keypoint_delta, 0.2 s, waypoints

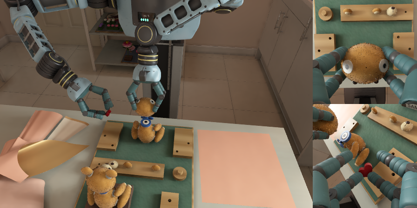R -173 537 582, 74 60 -30, -63 48 -60, 34, tips 18 -25 131, 19 25 131, -19 12 129, -19 -11 129. L -33 502 565, -6 93 -37, -99 0 14, 47, tips 20 31 130, 19 -32 131, -19 -33 131, -19 32 131. Base. Camera 676, 0 66 75, 100 0 0

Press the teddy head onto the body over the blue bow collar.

R500500500497502497503498503t500500499i500500500m500487494r500513494 L499507499513501498486501502t499475492i500538485m500538485r500462485 B500500500
